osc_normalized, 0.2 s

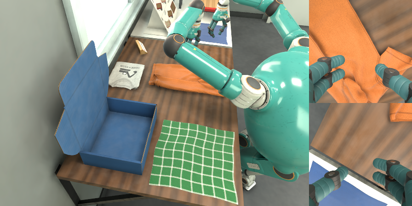R 554 -177 131, 0 0 -100, 25 97 0, 37, tips 0 -27 146, 12 27 147, -12 26 147. L 514 90 137, 0 0 -100, 10 -100 0, 45, tips 0 31 145, 12 -31 146, -12 -31 146. Base. Camera -168 923 825, 53 -45 -72, -64 -77 1

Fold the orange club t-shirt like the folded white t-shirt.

[-0.022, 0.115, -0.008, -0.004, 0.002, 0.082, 0.42, 0.000, 0.000, 0.000, 0.000, 0.000, 0.000, 0.000, 0.000, 0.000, 0.152, 0.120, -0.014, 0.007, -0.005, 0.143, 0.30, 0.000, 0.008, 0.002, 0.000, 0.000, 0.000, 0.000, 0.000, 0.000, 0.000, 0.000, 0.000]
